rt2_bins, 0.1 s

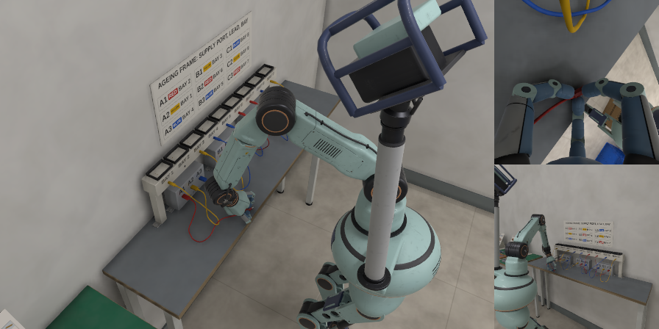R 389 65 4, -11 -50 -86, -95 -21 24, 11, tips 0 -12 132, 15 8 133, -9 8 133. Base. Camera -101 924 1178, 36 -63 -69, -87 -49 0

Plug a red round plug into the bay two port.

0 128 128 130 128 128 128 255 128 133 125 122 125 124 132 126 124 128 128 128
